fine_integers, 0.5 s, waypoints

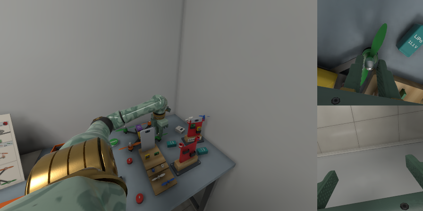R 398 -380 137, 0 0 -100, 0 100 0, 110. L 411 512 64, 0 0 -100, 7 -100 0, 22. Base. Head 60 26. Camera 156 79 502, 45 78 -44, 86 -50 0
39806,-37954,13684,-30,31407,-66,11000,41117,51218,6357,-31362,-1143,-19,2228,0,0,0,10440,4577

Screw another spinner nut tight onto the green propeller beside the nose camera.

39800,-37952,13682,-31,31409,-67,11000,41098,51270,6285,-26471,-16886,-29,2228,0,-3,0,10430,4584
